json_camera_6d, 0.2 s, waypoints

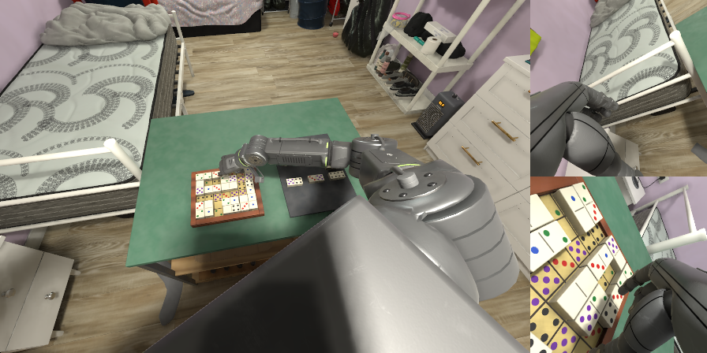R -124 -12 754, -7 21 98, -98 14 -10, 45, tips 13 0 105, 13 79 106, 6 36 62, -8 34 53, -18 33 49. L -516 124 256, 0 55 84, 57 69 -45, 81, tips 13 10 103, 18 -89 104, 3 -90 105, -11 -90 102, -24 -88 86. Base. Head -35 57. Camera 1418, 0 -55 -84
{"right": {"position": [-0.124, -0.012, 0.754], "rotation": [0.161, 0.968, -0.194, -0.985, 0.144, -0.098], "gripper": 0.045, "thumb": [0.013, 0.000, 0.105], "index": [0.013, 0.079, 0.106], "middle": [0.006, 0.036, 0.062], "ring": [-0.008, 0.034, 0.053], "little": [-0.018, 0.033, 0.049]}, "left": {"position": [-0.516, 0.124, 0.256], "rotation": [0.822, -0.477, 0.310, 0.569, 0.688, -0.450], "gripper": 0.081, "thumb": [0.013, 0.010, 0.103], "index": [0.018, -0.089, 0.104], "middle": [0.003, -0.090, 0.105], "ring": [-0.011, -0.090, 0.102], "little": [-0.024, -0.088, 0.086]}, "base": [0.000, 0.000, 0.000], "head": [-0.605, 0.993]}

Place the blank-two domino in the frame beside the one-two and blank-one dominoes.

{"right": {"position": [-0.009, -0.027, 0.762], "rotation": [0.167, 0.968, -0.187, -0.983, 0.150, -0.102], "gripper": 0.044, "thumb": [0.013, 0.000, 0.105], "index": [0.013, 0.079, 0.106], "middle": [0.006, 0.036, 0.062], "ring": [-0.008, 0.034, 0.054], "little": [-0.017, 0.033, 0.049]}, "left": {"position": [-0.515, 0.123, 0.256], "rotation": [0.822, -0.476, 0.312, 0.569, 0.689, -0.449], "gripper": 0.081, "thumb": [0.013, 0.010, 0.103], "index": [0.018, -0.089, 0.104], "middle": [0.003, -0.090, 0.105], "ring": [-0.011, -0.090, 0.102], "little": [-0.024, -0.088, 0.086]}, "base": [0.000, 0.000, 0.000], "head": [-0.605, 0.992]}
